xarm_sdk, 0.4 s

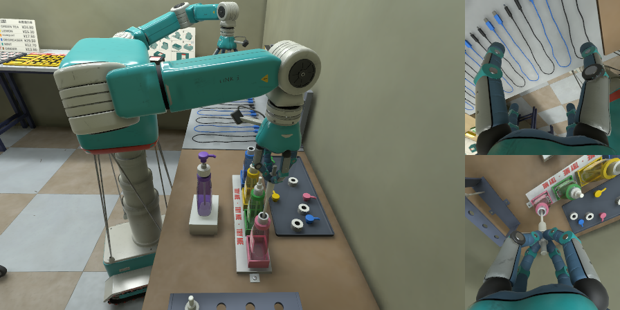R 331 -614 287, 0 0 -100, 100 -2 0, 8, tips 0 -9 123, 10 0 123, 0 12 124, -11 0 123. L 463 139 293, 0 0 -100, 0 -100 0, 126, tips 0 73 123, 73 0 123, 0 -73 123, -73 0 123. Base. Camera 118 -954 602, 28 77 -57, 95 -31 5
right.set_servo_cartesian([330.6, -614.4, 286.5, -180.0, 0.3, 88.8])
right.set_gripper_position(52)
right.move_thumb(0.0, -8.8, 122.8)
right.move_index(10.3, 0.0, 122.9)
right.move_middle(0.0, 12.2, 123.8)
right.move_ring(-10.7, 0.0, 123.1)
left.set_servo_cartesian([463.3, 138.9, 293.3, -179.9, 0.2, 0.0])
left.set_gripper_position(850)
left.move_thumb(0.0, 72.7, 123.1)
left.move_index(72.8, 0.0, 123.1)
left.move_middle(0.0, -72.8, 123.1)
left.move_ring(-72.8, 0.0, 123.1)
base.move(0.0, 0.0, 0.0)

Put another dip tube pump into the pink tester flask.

right.set_servo_cartesian([327.3, -613.8, 221.1, -180.1, 0.2, 88.8])
right.set_gripper_position(0)
right.move_thumb(0.0, 14.7, 105.7)
right.move_index(-20.6, 0.0, 97.2)
right.move_middle(0.0, -21.8, 95.6)
right.move_ring(21.2, 0.0, 97.3)
left.set_servo_cartesian([463.4, 138.8, 293.3, -179.9, 0.2, 0.0])
